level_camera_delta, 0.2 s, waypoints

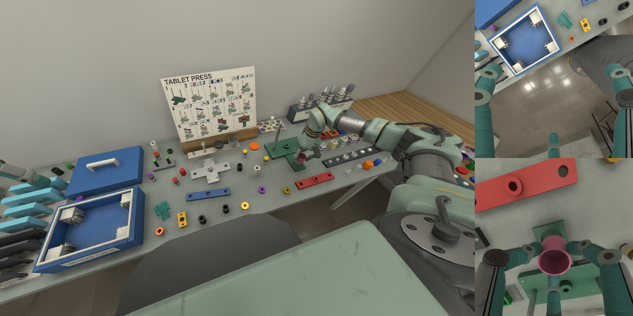R 313 597 488, 0 100 0, -89 0 45, 38, tips 0 -26 147, 24 13 146, -25 14 146. L -408 230 109, 0 100 0, 95 0 31, 142, tips 0 82 147, 71 -41 147, -71 -41 147. Base. Camera 681, 0 78 63, 100 0 0

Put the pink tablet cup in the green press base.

R502515502499500500485t500509497i490494496m511492495 L501500500 B500500500
